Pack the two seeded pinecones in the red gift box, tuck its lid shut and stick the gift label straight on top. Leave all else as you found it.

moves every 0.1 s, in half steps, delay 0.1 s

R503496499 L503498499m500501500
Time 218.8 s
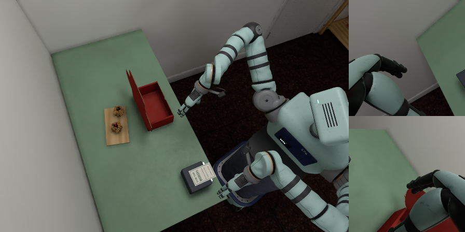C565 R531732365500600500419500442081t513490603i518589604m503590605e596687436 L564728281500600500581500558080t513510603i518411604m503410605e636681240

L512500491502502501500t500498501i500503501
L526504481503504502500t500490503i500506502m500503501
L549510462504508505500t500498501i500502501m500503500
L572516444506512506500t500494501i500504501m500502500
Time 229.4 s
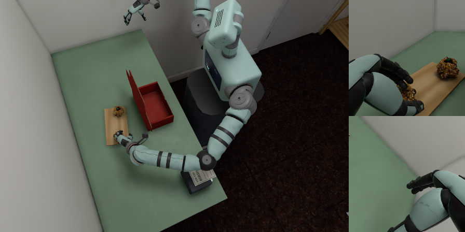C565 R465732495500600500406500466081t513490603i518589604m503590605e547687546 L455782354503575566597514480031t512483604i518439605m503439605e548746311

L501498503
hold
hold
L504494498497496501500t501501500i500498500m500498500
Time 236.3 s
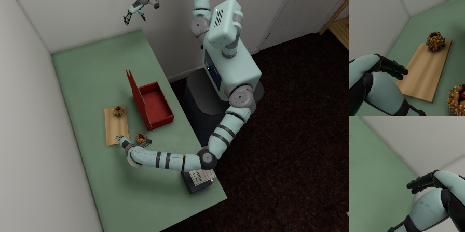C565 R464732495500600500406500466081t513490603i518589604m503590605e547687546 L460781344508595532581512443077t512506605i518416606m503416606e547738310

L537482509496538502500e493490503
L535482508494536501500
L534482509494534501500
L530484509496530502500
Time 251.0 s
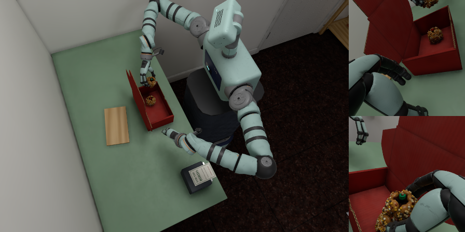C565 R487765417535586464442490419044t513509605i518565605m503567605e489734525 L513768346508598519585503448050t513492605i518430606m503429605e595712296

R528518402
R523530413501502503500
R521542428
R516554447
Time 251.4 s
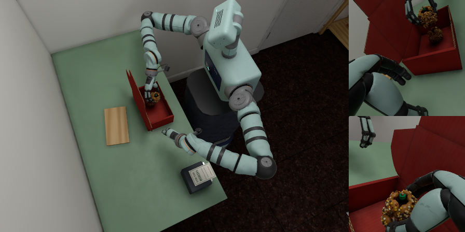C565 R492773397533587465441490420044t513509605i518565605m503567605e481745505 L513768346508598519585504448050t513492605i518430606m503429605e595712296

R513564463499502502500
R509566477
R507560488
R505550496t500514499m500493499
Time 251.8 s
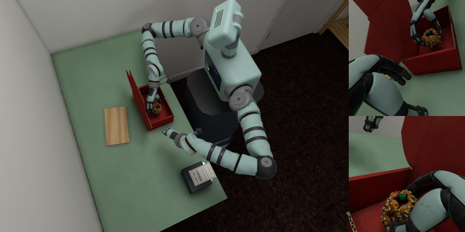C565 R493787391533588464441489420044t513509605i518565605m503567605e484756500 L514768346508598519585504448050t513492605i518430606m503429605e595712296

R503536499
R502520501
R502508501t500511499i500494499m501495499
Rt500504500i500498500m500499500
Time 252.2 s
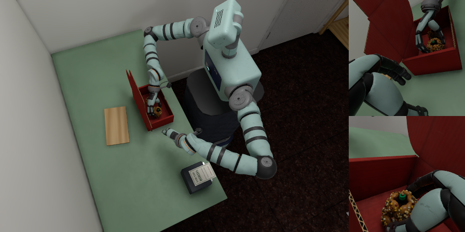C565 R493793391532588464441489420044t513509605i518565605m503567605e485760500 L514768346508598519585504448050t513492605i518430606m503429605e595712296

Rt500499500i500501500m500501500
Rt500499500i500502500m500502500
R501496503t500498500i500502500m500502500
Rt500497500i500505500m500504500
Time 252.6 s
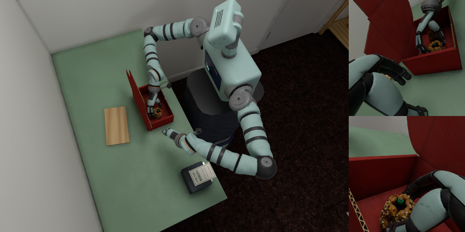C565 R493793391532588464441489420048t513507605i518566605m503569606e486760500 L514768346508598519585504448050t513492605i518430606m503429605e595712296

Rt500492500i500511500m500509500
Rt500495500
hold
R502496501
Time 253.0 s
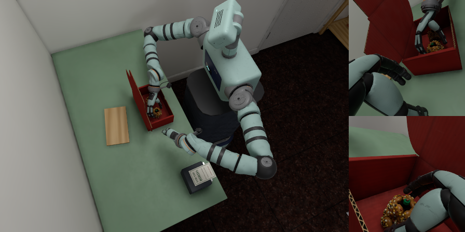C565 R493793391532588464441489420063t513502605i518577605m503577606e485760500 L514768346508598519585504448050t513492605i518430606m503429605e595712296

R502486501e503490499 L503486502e498496499
R502472501499500502500e507476500 L503472502e500488500
R503462502e513464501 L503462502e500482500
R505454503e514456499 L502454504e500478500
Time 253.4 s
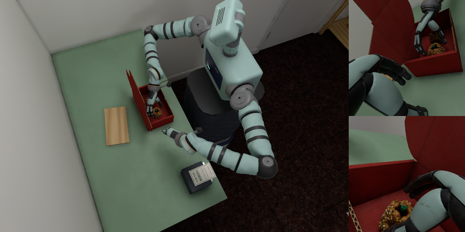C565 R493788391532588464441489420063t513501605i518577605m503577606e487756500 L514763346508598520585504448050t513492605i518430606m503429605e596709296

R503444502e512450500 L503446502e501472503
R501448503e510450499 L501448503e501472503
R499454502e510452499 L499452502e499474502
R499456502e510454499 L501456503e499474502
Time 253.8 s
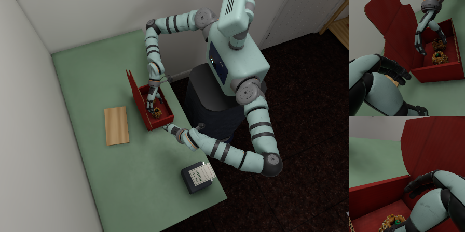C565 R494776391532588464441489420063t513501605i518577605m503577606e489744500 L514752346508598520585504448050t513492605i518430606m503429605e597703297

R501458503e510456499 L502458501e501472503
R503462502e510458499 L502460501499500502500e499472502
R503462502e510458499 L502460501e499474502
R501460503e510458499 L501460503e498474503
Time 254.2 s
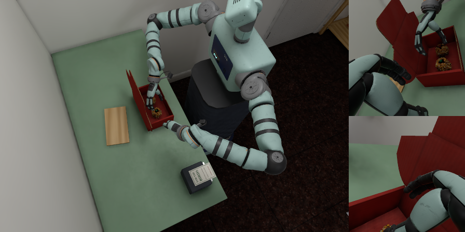C565 R494768391532588464441489420063t513501605i518577605m503577606e492735500 L514743346507598519585504448050t513492605i518430606m503429605e597696297

R501456503e508456498 L501458503e498470503
R502456501e507456497 L501458503e498470503
R502460501e507458497 L502458501e498472503
R501462503e508460498 L502460501e498474503
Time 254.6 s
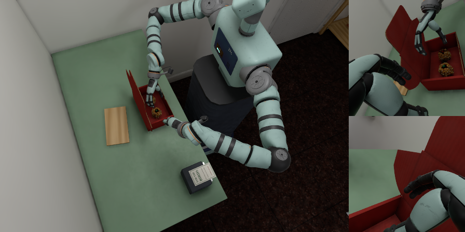C565 R493759391532588464441489420063t513501605i518577605m503577606e493725500 L514734346507598519585504448050t513492605i518430606m503429605e598689298

R501460503e508460498 L501460503501500498500e496474502
R501466503e508462498 L501466503e496474502
R501478503e508470498 L501476503e496480502
R502488501e507486497 Le497494501
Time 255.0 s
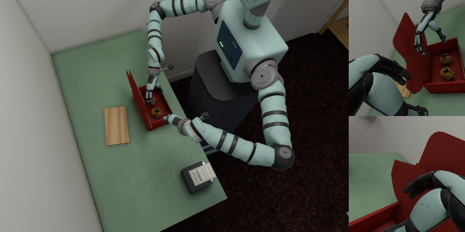C565 R493752391532588464441489420063t513501605i518577605m503577606e495717500 L514727346508598520585504448050t513492605i518430606m503429605e597683299

Re502500497
hold
hold
R501494503500500500500
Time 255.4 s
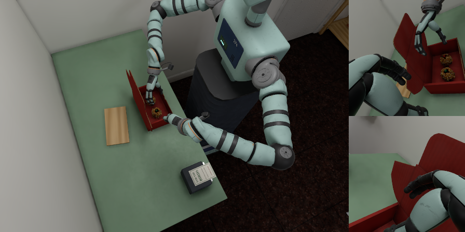C565 R493752391532588464441489420063t513501605i518577605m503577606e495717500 L513727346508598520585503448050t513492605i518430606m503429605e597684299

Ri500499500m500499500 Lt500499500i500501500m500502500
R499492516499494502500t500506500i500493500m500493500 L500496504499506502500m500501500
R493486534499488506500t500510500i500489500m500488500 L494500506499516506500t501492500i500505500m500502500
R485482559496476510500t500510500 L489504507500530512500t500497500i500503500m500504500
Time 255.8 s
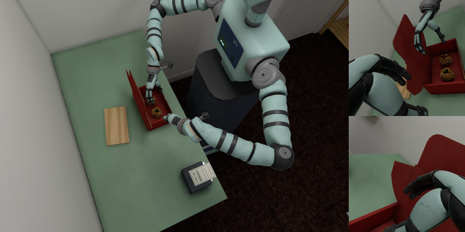C565 R492751394532588465444487418053t513506605i518571605m503571606e495715503 L513728346507598519582505443046t513490605i518431606m503430605e596685299

R477476582494462513500t500503500m500495500 L482506510501542514500t500495500i500503500m500503500
R469474592493456519500t500502500m500498500e509452569 L477508511499550516500t499500500m500501500
R463474587492452521500i500498500 L474510512501554517500t500496500i500503500m500501500
R462478577492448521500t500507499i500495499m500497499 L473512514500554519500t500501500i500501500
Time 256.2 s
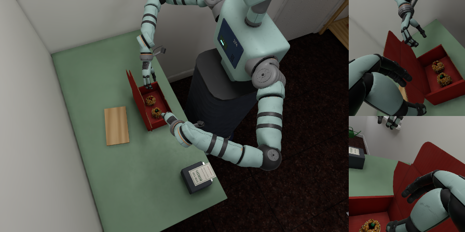C565 R486747413530591470475477406043t513511605i518566605m503566606e497705518 L507730348502598518555514418040t513486605i518434606m503433605e587694301

R461480563490444520500t500502500i500499500m500500499 L471514513500554519500t500501500
R461480549489444521500i500501500 L467514512500554519500m500501500
R461480540489446521500t500499500m500501500 L461516514500554519500
R461480532492446521500 L460518515500554519500
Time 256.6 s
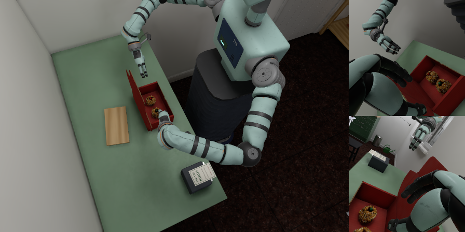C565 R476743424526593474519469407040t513513605i518565605m503565605e498707518 L499734351496598520514520403040t513487605i518435606m503434605e573702307

R461480525493444524500 L459520517500554519500
R461480521493446524500 L459524517498552518500
R463482517493446524500 L461524518498548518500
R464488513493446524500 L472520515499538513500
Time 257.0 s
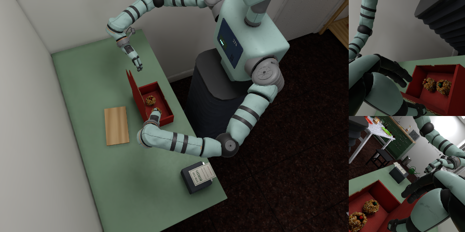C565 R467740429519595477559470425040t513513605i518565605m503565605e493705507 L489740355491597523471520406040t513487605i518435606m503434605e556705318

R463492507493446524500e476486422 L483514508498526511500
R463502503494448522500e480488415 L493506503499512506500
R464512501494450522500
R472514499496460518500 L504496500
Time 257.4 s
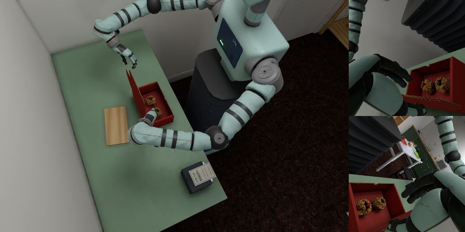C565 R457741431513596476587478457040t513513605i518565605m503565605e488702491 L487743356489596524459518410040t513487605i518435606m503434605e551705322

R482510498497474512500
R492506502500486507500
R499500502
hold
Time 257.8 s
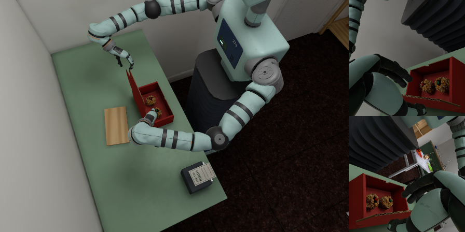C565 R454743430510597476593482468040t513513605i518565605m503565605e488700484 L487743356489596524459518410040t513487605i518435606m503434605e551705322

hold
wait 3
L503496499
R504496500
hold
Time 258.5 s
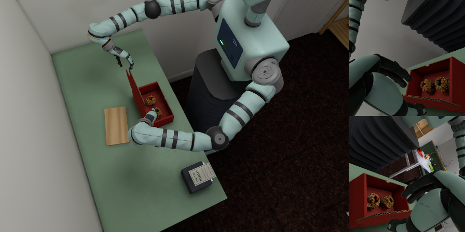C565 R454743430510597477593483468040t513513605i518565605m503565605e488700484 L487743356489596524460518410040t513487605i518435606m503434605e552705322

hold
R504506498 L501506503
R505516496 L500516504500502500500
R507530493 L499528509
R508540491t500503500i500497500m500498500 L499540513498500499500t500497500i500503500m500503500
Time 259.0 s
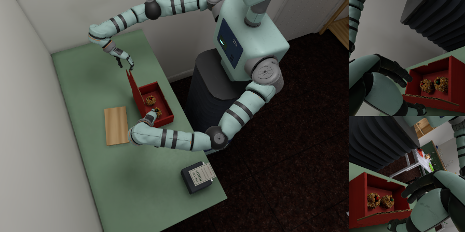C565 R455746429510597477593483468040t513513605i518565605m503565605e488702482 L486746356489596524459518411040t513487605i518435606m503434605e551707324

R508540491498506499500t500505500i500495500m500495500 L497542512498494499500i500502500m500501500
R507534493499514497500t500502500i500499500m500500501e510530487 L498536511499486497500t501490498i500506499m500503499
R508524495502524497500t500509499i500495500m500498500e513536506 L502524508502476497500t500496500i500503500m500503500
R511514497503534495500t500502500i500499500 L505512508503466495500t500493499i500505499m500503499
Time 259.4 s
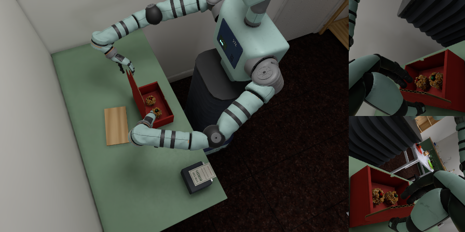C565 R455755427510596476590481461034t513516605i518562605m503563605e491709481 L485755358490597523466519408031t513482604i518439605m503437605e552712325

R512504503501540494500t500509498i499494499m500496499 L509504505503460495500t500501500i500500501m500501500
R514500504500544496500t500498500i500501500m500498500 L512500507502456497500t500502500i500499500m500501500
R517498503499548497500i500501500 L515498509501452498500
R518498504498550499500t501496501 L517498510503452499500t500502501
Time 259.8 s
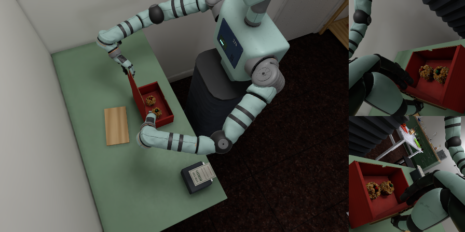C565 R458756427506597475573479435027t512520604i518559605m503561605e495717496 L487756360486597521497521402029t512481604i518440605m503439605e563716318

R520498503498548499500t501497501 L516498512503452499500
R521498501498548499500t502498501 L515498514500452500500e549504474
R522498499500550500500t503499500m500498500 L514498516500452500500t503499500
R520498498500550500500t504501500 L513498517502450501500
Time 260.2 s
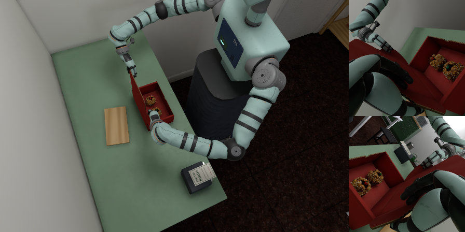C565 R461756427496597475544479413032t510516605i518560605m504561605e502723510 L489756362480597514533520408032t510484605i518439605m504439605e574718313

R519498495498548499500 L510498518502450501500t504498500m500501500
R520498494498548499500t505502500m499498500 L510498518500452500500
R520500494500548500500 L509498520500452500500t504498500
R519500493500548500500t505503500 L506498520502452501500m500502500e513532513
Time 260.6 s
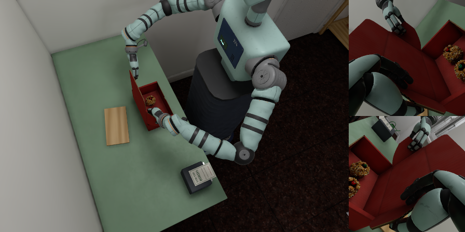C565 R465756426488597478509479403032t511516605i518560605m504561605e507725518 L491756366476597506565521427031t511483605i518439605m504439605e580718311

R516498489500548500500 L504498521499452502500t504498499
R516498486499550502500t504503500 L502498520499450502500
R515498488499550502500m499498499 L499498521500450500500t504497499
R513498487500548500500e526550469 L497498520500450500500t503497500m499501500
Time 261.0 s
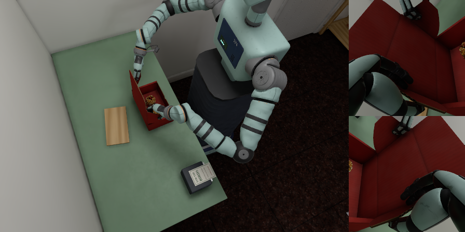C565 R468756423480597484473479406031t513517605i518560605m504561606e512730518 L492756370475597498587522455031t513483604i518439605m504439605e580729317

R509498485500550500500 L496498518497450501500t502498500
R510498483499548502500t503503499 L496498518497452501500t500495500i500503500m500502500
R513502490496540507500 L501500517497460505500t500491499i500506499m500503499
R519506495494532510500 L509504515495468511500
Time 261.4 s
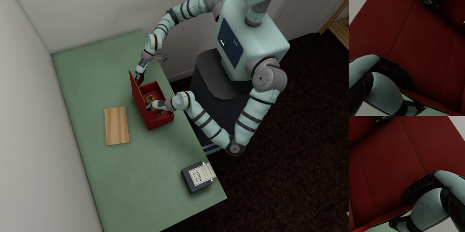C565 R470757420475596491443477421030t513518604i518560605m503561605e518741509 L491756374476597489597523488029t512482604i518441605m504439606e577740329

R526510504491520518500 L521510515493480519500t501494499i500502500
R531514510489510526500t503502500 L528514515489490526500t502498499i500499500m500502499
R532520513487504529500 L532518513487496529500t502499500i500497500
R532524513486500531500m500496499 L532522513487498529500t502500500i500497500
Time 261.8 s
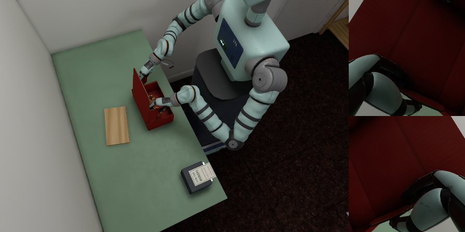C565 R475759421459590487437462432030t513519604i518560605m503562605e531749512 L494759377462591480592538498025t511479604i518444605m504438605e585746334

R529526513487500532500 L530526512488500530500t502501501
R529530513488500530500 L529528511487500532500m499502500e543508498
R526532511487500529500t502501500 L525532509486500531500
R524534510486498531500t502501501m499495500e583518506 L523534509487500529500t502501500i500499501
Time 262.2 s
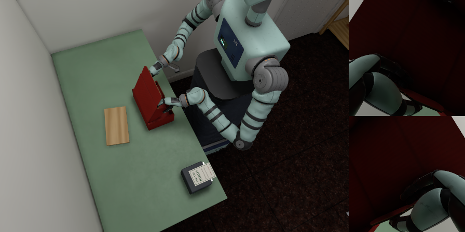C565 R481764424440577478449442437030t513519604i518560605m504562605e547753517 L500764379442577472581559494028t510480604i518441605m504438606e595749334

R523534509487498529500e589520493 L522536506488500528500
R521534508489500526500e592520477 L517534506489500526500
R515528507492500521500t502501500e576516472 L514526504492500521500
R510520504494498513500e552510476 L509516501494500513500
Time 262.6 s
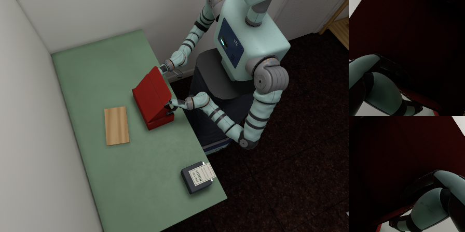C565 R485770425425560471463426444030t513518605i518560605m503561606e565756514 L504770381427560466567573488029t510481604i518440606m504438606e600751337

R505512503m500496498e528504485 L503508499
R502506501 L500502500
hold
Rt503500499
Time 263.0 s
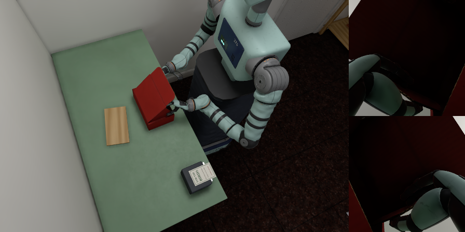C565 R485772425423556469467424445029t512519605i518560605m503561605e568757512 L505772381425556465564576486030t510481604i518440606m504437606e600751337

Rm501496499
L500498500495504497500t503501500i500499499m500501499
L501496498488510493500t502503500i500497499m500499499
L503494499481518486500t502504500i500495500m500498500
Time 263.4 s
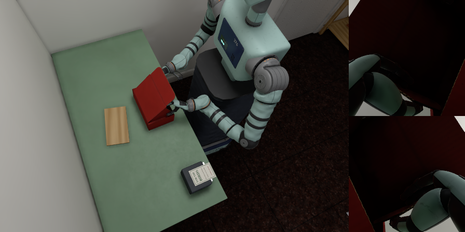C565 R485772426423556469467424445029t513518604i518560605m504560605e568757512 L505772381425557465565573480031t511482604i518439605m504438605e600749335

Rt502500500 L504492500474522482500t502504500m500497500
Rm499497499 L506492501475522483500t502503500
L507492500481518486500t501501500
L512486503488512493500
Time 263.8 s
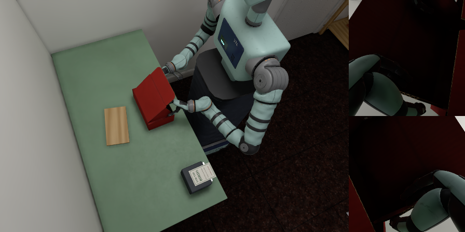C565 R485772425423556469466424444029t513518604i518560605m504560605e568757512 L506771381427560467568559457038t513486604i518435605m504435605e596743326

Rt502500501m500498500 L521480508495506497500
L537468513e513494490
L551458513t500503500i500497500m500498500
Rt503500500 L557460491t500508500i500492500m500492500
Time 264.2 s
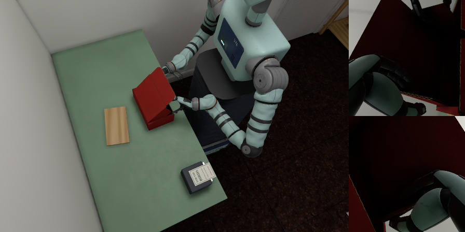C565 R485772425423556469466424444030t512518605i518560605m504560605e568757512 L514765383427560467568557454039t513487604i518435605m504435605e600741324

Rm499499499 L554468465504498498500t500514500i500487500m500487500
L535478447511492493500t500517500i500483500m500483500
L511486441522486488500t500518499i500486500m500483500e529462468
Rm500498500 L485488451534478479500i500491499m500488500e503480483
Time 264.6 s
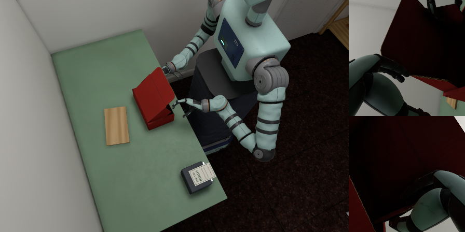C565 R486772425423556469467424444031t513517605i518560605m503561605e568757512 L522760373433568470574557463075t513505604i518416606m504417606e609733316

L465488465542472474500i500495499e484500499
Rt502501500 L457488474547470473500i500497499e472510507
Rt502501500 L456486475548470471500e465510507
L457486474548470471500e461508506
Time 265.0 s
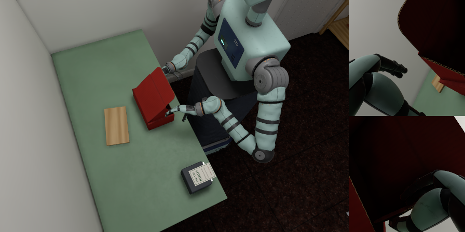C565 R486772425423556469466424445030t513517605i518560605m503561605e568757512 L514758366454588485589546500080t513511603i518411604m504411606e604734316

L457488474548470471500e459502505
L457488474548470471500e457498504
L458488472548470471500e457494502
Rm500499500 L458490472549470469500e456490499
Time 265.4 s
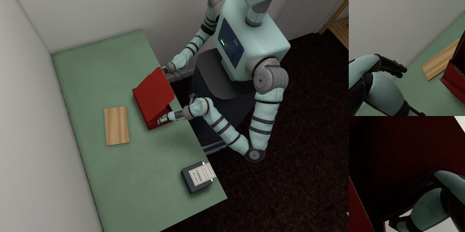C565 R485772425423556469466424444030t513518605i518560605m503561605e568757512 L505757361475596512592519535080t513511603i518411604m504410606e595733317

Rt502502500 L459492475548470471500e456488499
L459498482548470471500
L462508489548472471500
Rt501501500 L465518500548470471500
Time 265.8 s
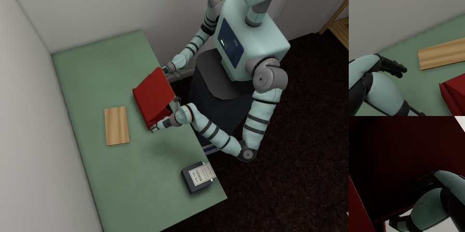C565 R485772425423556469466424444030t513518605i518560605m504561606e568757512 L496757357490589545582481555080t513511603i518411604m504410606e585731318

L467526508548470471500
L468528511547470473500
L467530512547470473500
Rm499498499 L468532513547470473500
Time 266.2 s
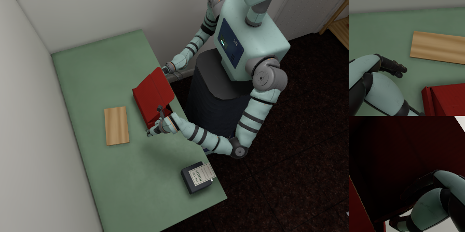C565 R485772425423556469466424444030t513518605i518560605m504561606e568757512 L489764360494568573560443557080t513511603i518411604m504410606e577733322

L470532514546472474500
L475530522538476476500
L480528532528482482500
L486528545515488491500
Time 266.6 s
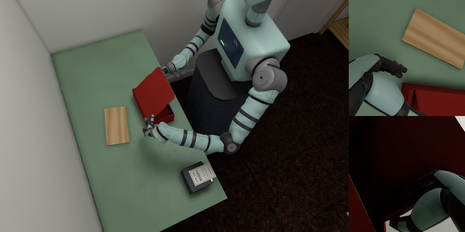C565 R485772425423556469466424444030t512518605i518560605m503561605e568757512 L482770365490544589538419545080t513511603i518411604m504410606e570735329

L493526554506494499500t500494502i500503501m500503500
Rm500498499 L495522553501500503500i500505501m500505499
L498518546499502506500t500495501m500504500
Rm501498500 L501512533498504511500t500497501i500501501m500499500
